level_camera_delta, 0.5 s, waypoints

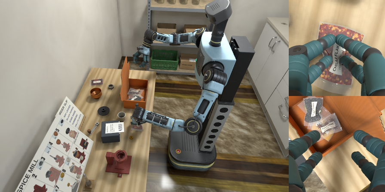R -38 824 1174, -38 85 -35, -76 -7 65, 46, tips 19 -31 131, 19 31 131, -19 31 131, -19 -32 131. L -42 1035 807, -6 88 46, 99 0 13, 0, tips 19 5 131, 19 -9 131, -19 -15 132, -19 14 132. Base. Camera 1862, 0 70 71, 100 0 0

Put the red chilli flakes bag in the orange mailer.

R444478554504452503499t500500500i500499500m500500500r500500500 L500497500500500500501t500495500i500508499m500508499r500490499 B500500500
